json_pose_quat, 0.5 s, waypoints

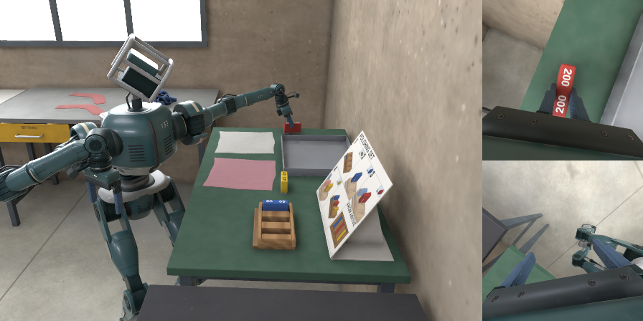R 347 -268 156, 0 -1 -100, -95 -31 0, 110. L -37 869 47, 19 34 -92, 87 -50 -1, 25. Base. Camera 1506 -613 830, -73 54 -42, 60 80 -1
{"right": {"position": [0.347, -0.268, 0.156], "rotation": [0.006, 0.810, -0.586, 0.004], "gripper": 0.110}, "left": {"position": [-0.037, 0.869, 0.047], "rotation": [0.102, -0.849, -0.489, -0.170], "gripper": 0.025}, "base": [0.000, 0.000, 0.000]}

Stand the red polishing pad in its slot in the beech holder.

{"left": {"position": [-0.028, 0.859, 0.107], "rotation": [0.101, -0.850, -0.488, -0.170], "gripper": 0.012}}
